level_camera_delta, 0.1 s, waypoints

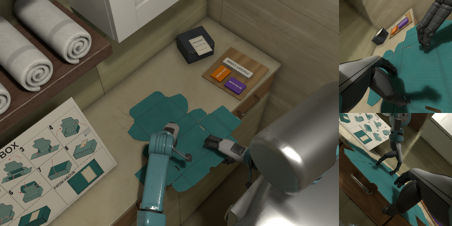R 115 1141 554, -40 87 30, -69 -50 52, 70, tips 15 5 125, 21 90 125, 4 90 125. L -39 1133 588, -5 100 2, -18 1 -98, 77, tips 15 2 124, 20 -89 125, 4 -91 125. Base. Camera 2010, -3 84 54, 100 4 0

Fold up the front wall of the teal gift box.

R493480506500500500501t500500500i500500500m500500500 L497520496497499500499t501496501i501495500m500498500 B500500500
